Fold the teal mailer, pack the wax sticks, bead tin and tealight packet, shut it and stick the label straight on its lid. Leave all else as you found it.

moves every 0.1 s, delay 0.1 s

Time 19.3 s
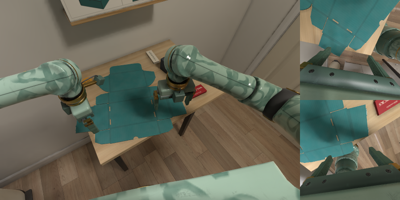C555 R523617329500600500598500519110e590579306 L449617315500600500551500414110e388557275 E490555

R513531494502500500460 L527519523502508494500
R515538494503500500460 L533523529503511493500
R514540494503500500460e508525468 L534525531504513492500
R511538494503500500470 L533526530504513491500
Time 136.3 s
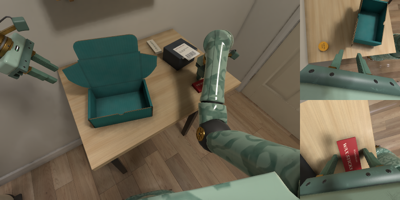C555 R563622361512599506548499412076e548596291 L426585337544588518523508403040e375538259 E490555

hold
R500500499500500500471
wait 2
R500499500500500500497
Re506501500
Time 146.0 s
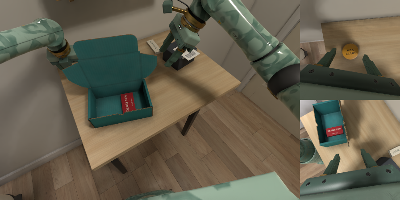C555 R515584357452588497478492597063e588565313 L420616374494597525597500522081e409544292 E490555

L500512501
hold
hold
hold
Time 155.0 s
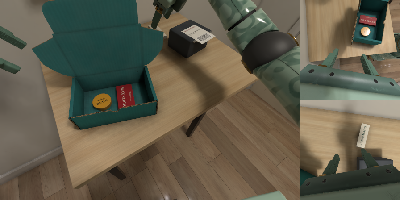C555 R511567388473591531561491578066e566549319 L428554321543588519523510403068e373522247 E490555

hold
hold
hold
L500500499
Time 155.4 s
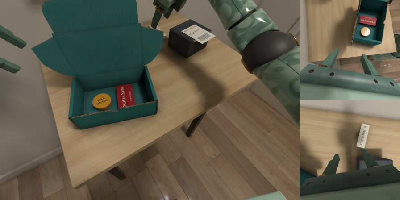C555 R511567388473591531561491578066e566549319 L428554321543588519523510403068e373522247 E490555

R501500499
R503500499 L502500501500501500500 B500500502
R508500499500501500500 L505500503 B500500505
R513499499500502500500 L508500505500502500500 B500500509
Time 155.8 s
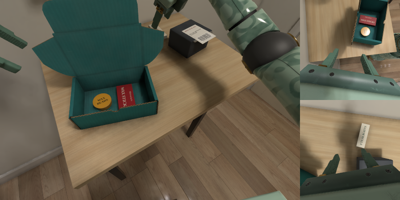C555 R512568388473591531562491578066e566549319 L429554322544588519522510403068e373522248 E490555

R517499499500503500500 L511499506500503500500 B500500512
R520500499500504500500 L514499508500503500500 B500500515
R524500498500504500500 L517499509500504500500 B500500518
R526500498500504500500 L518500510501504500500 B500500520
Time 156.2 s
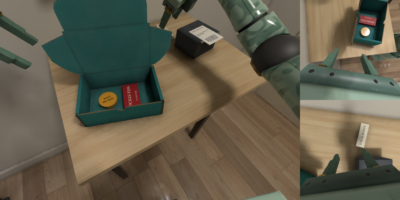C555 R520568387475591533565491575066e573550318 L434554325544588516518509402068e376521253 E490555

R527499497500504500500 L518500510501504500500 B500500521
R528499497499504500500 L519500509500504500500 B500500521
R528500496499504500500 L519499509500504500500 B500500520
R525500496500504500500 L518499508500504500500 B500500519
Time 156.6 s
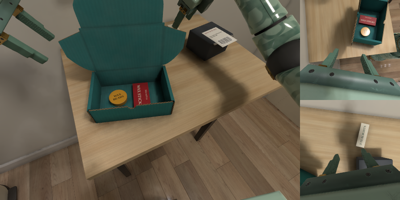C555 R532568387477591534570492571066e582552316 L442554330545588514511510401068e380521261 E490555

R522499496500503500500 L516499507500503500500 B500500517
R519499496500503500500 L513500506500503499500 B500500515
R516500497 L511500505 B500500512
R511500498500502500500 L508499503501501500500 B500500509
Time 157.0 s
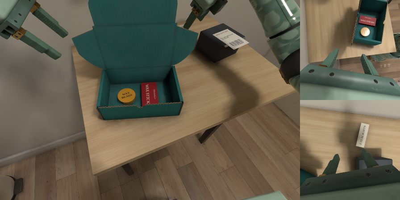C555 R541568385478591535573492567066e589553314 L448554333547588511506509401068e384520267 E490555

R506499498 L504499501
L501499499500501500500
hold
L500500500
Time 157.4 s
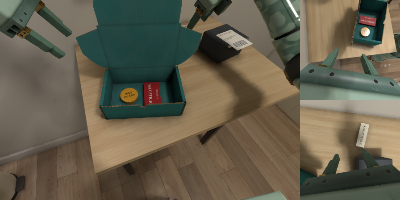C555 R543568385479591535574492566066e591553313 L450554334547588511505510401068e385520268 E490555

hold
hold
hold
R502503511500506500500
R504507522499513499500
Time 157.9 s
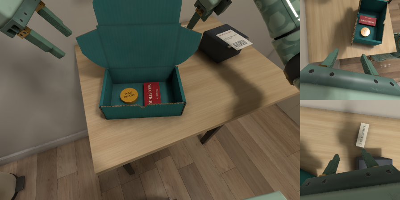C555 R543568385479591535574492566066e591553313 L450554334547588511505509401068e385521268 E490555

R503509526499515499500
R503509526500515499500
R503511526500515499500
R503513524500515498500
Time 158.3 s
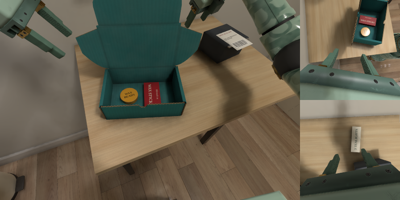C555 R544572395487592537586492550066e583550316 L450554334547588511505509401068e385520268 E490555

R503516522500515498500
R502517519500514499500
R501510511501508499500
R501503503501503499500
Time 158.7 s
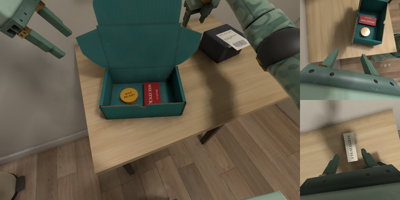C555 R546579405497593538595490530066e572546319 L450554334547588511505510401068e385520268 E490555

hold
hold
R499511505
R499522511
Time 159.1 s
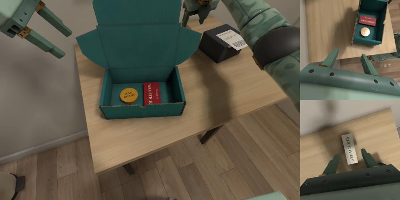C555 R546580406499592539596489528066e571546319 L450554334547588511505510401068e385521268 E490555

R499525510
R500522506
R501513503
hold
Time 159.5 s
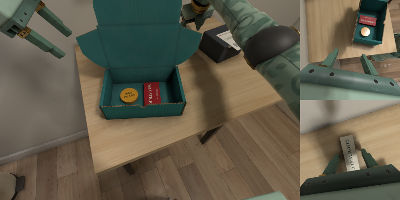C555 R546590410499592538596489528066e566546319 L450554334547588511505509401068e385521268 E490555

hold
R500499499
hold
hold
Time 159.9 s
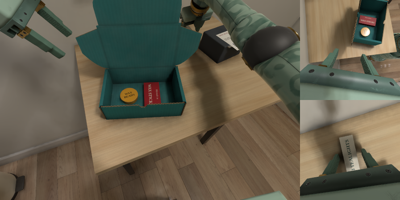C555 R545591410499592539595489528066e565546319 L450554334547588511505510401068e385521268 E490555

R500499499500500500470
hold
hold
hold
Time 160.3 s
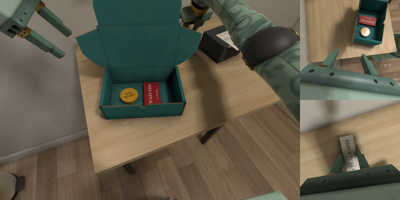C555 R545591410499592539595489528039e565546319 L450554334547588511505509401068e385521268 E490555

R500496499
R499482493500501500496
R497466485500503501500
R497457476500503501500
R497454470500503500500
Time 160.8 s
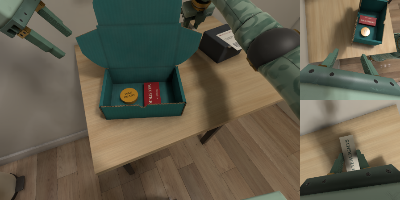C555 R545583407500592539596490526038e569547319 L450554334547588511505509401068e385521268 E490555

R497457466499503500500e520498497
R497461463499503500500e519495498
R498466463499503500500
R499473468
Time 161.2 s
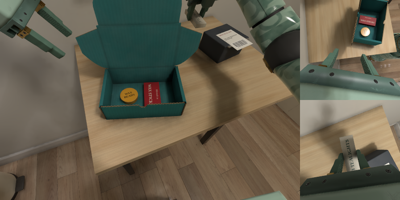C555 R543565393501592540597490521038e578547318 L450554334547588511505509401068e385520268 E490555

R499485481
R500495493
hold
hold
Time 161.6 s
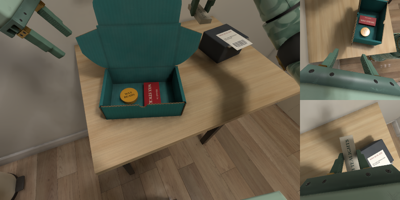C555 R543558385502592539597490520038e583545317 L450554334547588511505509401068e385520268 E490555

R499498499
R496498500 L498499498 B500500498
R492499501500499500500 L494499497500499500500 B500500494
R488499501500498500500 L491499495500498500500 B500500491
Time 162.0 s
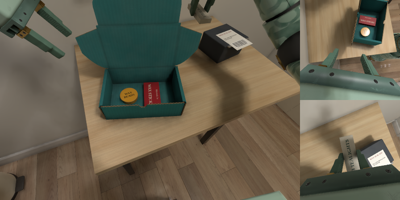C555 R542558385502592539597490520038e582545317 L450554333547588511505510401068e385521268 E490555

R485499501500497500500 L489499493500497500500 B500500487
R480499502500497500500 L487500492500497500500 B501501484
R478499503501497500500 L485500491500497500500 B501501482
R475500503501496500500 L482500490500496500500 B501500481
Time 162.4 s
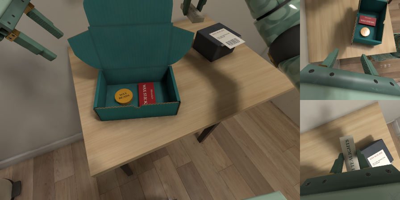C555 R536557386501592538597490524038e577544319 L445554331546588513509510401068e382521264 E490555

R475499501500496500500 L483499489500496500500 B500500479
R475498501500496500500 L484499489500496500500 B500501479
R475499501501496500500 L483499489500496500500 B500501480
R476500500501496500500 L484499489500496500500 B501500481
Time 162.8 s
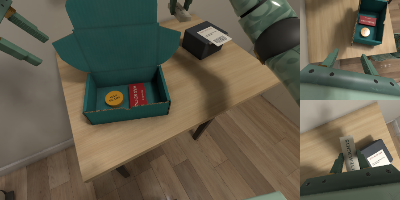C555 R526558387499592538595489528038e569542319 L438554327546588515514510402068e377522257 E490555

R480499500500497501500 L487500490500497500500 B501500483
R484499500500497501500 L490500492500498500500 B500500486
R487499500500498500500 L491499494499498500500 B500500489
R491499499500498500500 L494499495 B500500493
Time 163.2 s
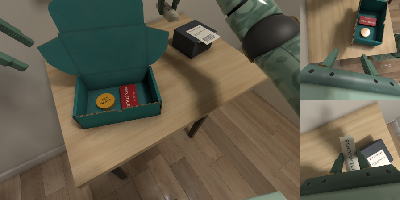C555 R515558387496592538593490534038e562541320 L431554323545588518520510403068e374523250 E490555

R496499500 B500500496
R499499499
hold
L500499499
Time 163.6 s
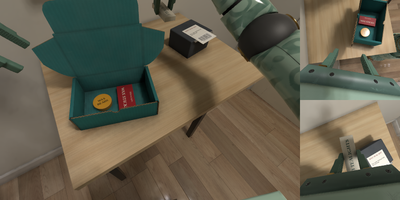C555 R513557387495592538593490536038e560541320 L430554322544588518521509403068e373523249 E490555

hold
hold
R516502492
R532505483
R540505476500501500500
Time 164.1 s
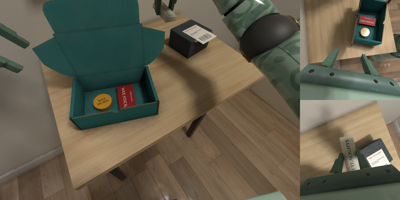C555 R516558386495592539593490536038e563542320 L430554322545588518521509403068e374523249 E490555

R540504470499502500500
R536502463499502500500
R533500458499502500500
R526499454
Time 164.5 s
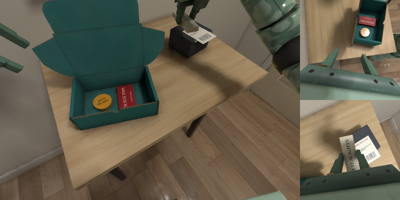C555 R532560373496592540594490534038e585547316 L430554322545588518521509403068e373523249 E490555

R518498452499502500500
R509496450e529483487
R500496448498502499500e520481491
R489497449498502499500
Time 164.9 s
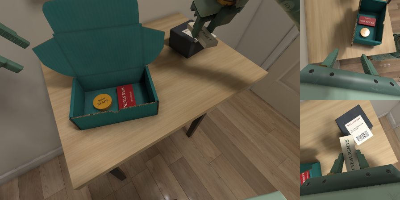C555 R540559353497592540594490531038e602543310 L430554322545588518521509403068e373523249 E490555

R479498452499502500500
R470500457499502500500
R464502463e471478515
R458504468499501501500e461483517
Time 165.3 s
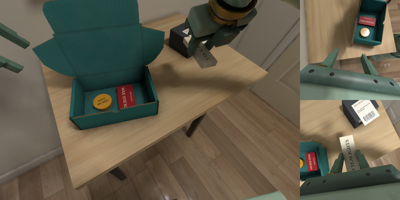C555 R532558333499592540595489528038e601532311 L430554322544588518521509403068e373523249 E490555

R454507473499502501500e454485517
R453509479e451485514
R454512484500501500500e452486510
R454516488500502501500e451497508
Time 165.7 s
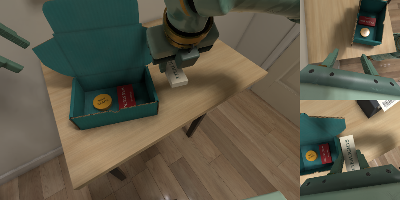C555 R513562321500592539596489526038e582524318 L430554322544588518521509403068e373523249 E490555

R453521491500502501500e452510507
R456527495e455520504
R461531497500501501500e461525501
R471531499500502501500e471527499
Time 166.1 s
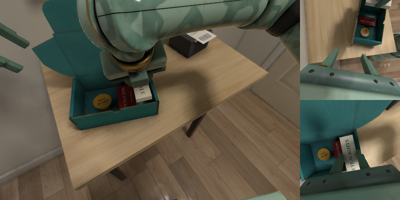C555 R494571317501592539597489523038e561527320 L430554321544588518521509403068e373523249 E490555

R481529500e482527498
R491523500
R497516500
R499508502
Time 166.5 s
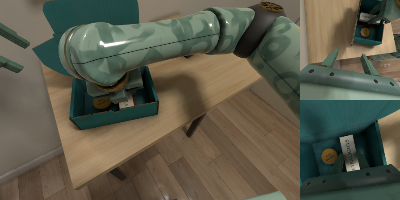C555 R485583317502592539597489522038e552537320 L430554322544588518521509403068e373523249 E490555

R499503504
R499501503
hold
hold
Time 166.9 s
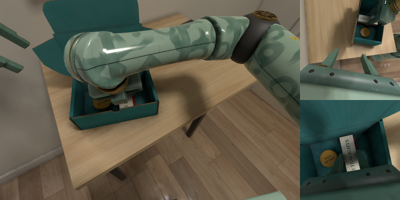C555 R484586318501592539597489522038e552540319 L430554322544588518521509403068e373523249 E490555

hold
R501499499500500500514
hold
hold
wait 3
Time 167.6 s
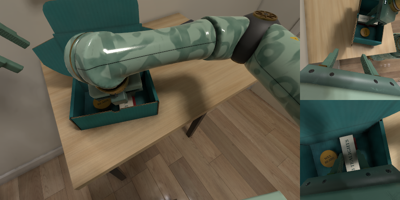C555 R484586318501592539597489522038e552540319 L430554322544588518521509403068e373523249 E490555

R501493497500497500500
R502481493501490501500
R506474492501485501500e513494502
R510474493501482501500
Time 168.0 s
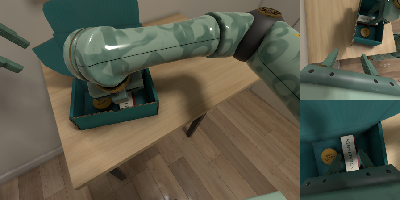C555 R484582317498592539595490528052e554538320 L430554322544588518521509403068e373523249 E490555

R511478496501483501500
R511483498500487500500
R510487499500490500500
R510489500500490501500
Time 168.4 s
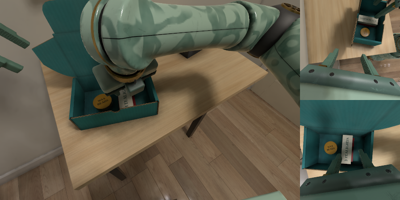C555 R489572315487592538586491550052e561537320 L430554322544588518521509403068e373523249 E490555

R513488501501488501500e518509499
R518485502501485501500e523511497
R521484504501482500500e528512496
R522484505501482501500e529513494
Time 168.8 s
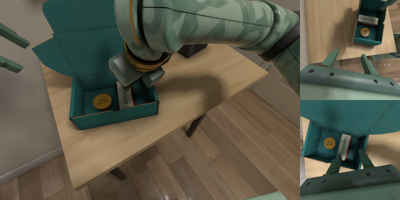C555 R495567316479591535575492566052e571540320 L430554321544588518521509403068e373523249 E490555

R520487505501484501500e525513494
R516490505501488500500e518510495
R512493505500490500500
R511493504500490500500
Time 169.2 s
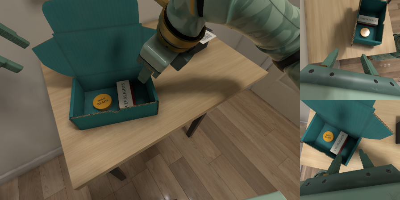C555 R503561318469590530557492582052e581546317 L430554321544588518521509403068e373523249 E490555

R515492506501488501500
R520490509501485501500
R522489512501483501500
R522489513501482501500e514512491
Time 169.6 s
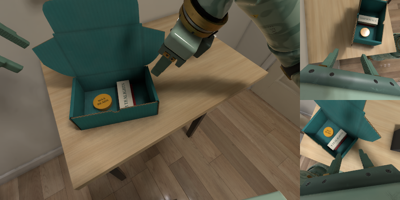C555 R510557321463590524540492591052e589550315 L430554322544588518521509403068e373523249 E490555

R520490516501481501500
R518492519501481501500e510504494
R514494522501482500500e507500497
R508496524501482500500e501498501
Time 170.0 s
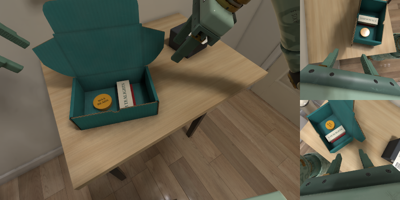C555 R519553329456589513512492599052e594554311 L430554322544588518521509403068e373523249 E490555

R500499524502481501500e492498504
R491502522502481501500e484501507
R489503515501486501500e484500507
R493502507e492499503
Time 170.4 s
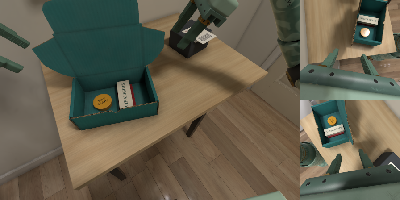C555 R519553339452588500484491598052e591554313 L430554322544588518521509403068e373523249 E490555

R498500501501499500500
hold
R500499499
R500500500
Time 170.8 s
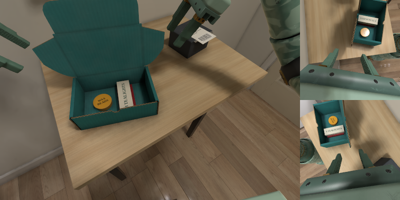C555 R517554341452588498478490597052e589554314 L430554322544588518521509403068e373523249 E490555

L500500499
Re499500498 Le500498499
Re499499496 L500500500e501496499
Re498499495 Le501494498
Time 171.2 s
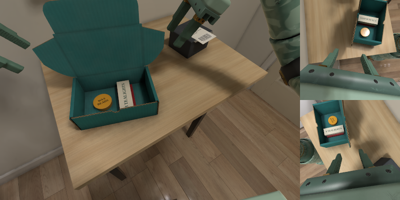C555 R517554342452588498478490597052e589554313 L429555322544588518521509403068e373524249 E490555

Re498499494 Le501493498
R500501500e498498492 Le501492497
Re497498491 L500501499e502492497
Re497497491 Le502490497
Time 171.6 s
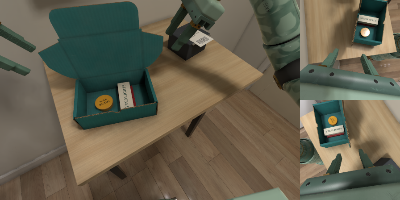C555 R517559344452588498478490597052e588558313 L429560324544588518521509403068e373525250 E490555

Re497497490 Le502489497
Re496496489 Le503488497
Re495496488 Le503488497
Re495495488 Le503488497
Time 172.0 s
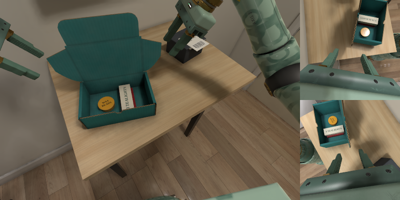C555 R516567348452588498478490597052e585564313 L428567328545588518521509403068e374528253 E490555

Re495495487 Le503488498
Re494494487 Le503487498
Re494494487 Le504487498
Re493494487 Le504487498
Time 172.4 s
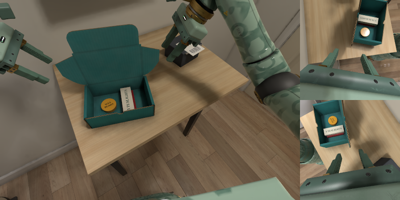C555 R515576352452588498478490597052e582570312 L428576332545588518521509403068e374531256 E490555

Re493493487 Le504488498
Re493492487 Le504487498
Re493492487 Le504487498
Re493492487 Le504487499
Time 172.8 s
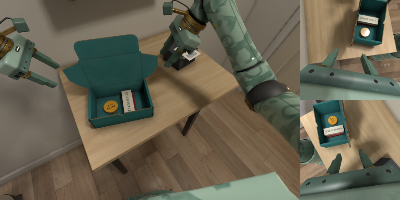C555 R514585356452588498478490597052e578576310 L427586336545588518521509403068e375535259 E490555

Re493491488 Le504488499
Re493491488 L499499499e504488499
Re493490488 Le504488499
Re492489488 Le505488500
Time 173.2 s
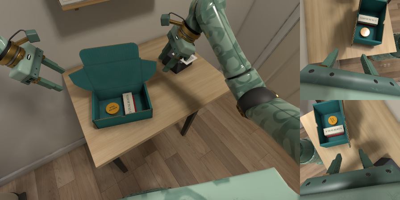C555 R514594359452588498478490597052e575581308 L426595340545588518521509403068e376539262 E490555

Re492488488 Le505488500
Re493489489 Le505489500
R501499500e495490492 Le504491500
Re496493494 Le503493500
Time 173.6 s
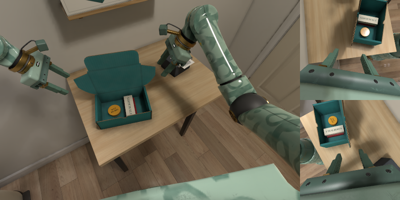C555 R513603363452588498478490597052e571585306 L425604343545588518521509403068e378543265 E490555

Re498494496 Le502494500
Re498495497 L500498500e502495500
R500498499 Le502497501
hold
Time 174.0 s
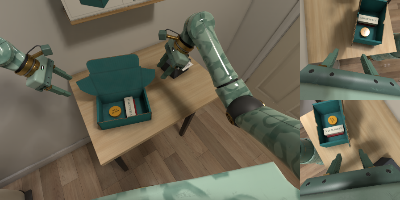C555 R513608364452588498478490597052e569587305 L425608344545588518521509403068e379544267 E490555

hold
hold
hold
hold
R490498498 L511497501
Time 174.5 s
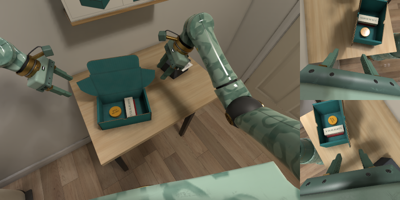C555 R513608364452588498478490597052e569587305 L425609345545588518521509403068e379545267 E490555

R481498496 L521496503501500501500
R478499495 L525497504
R480499495 L523497503
R488499497 L514498501
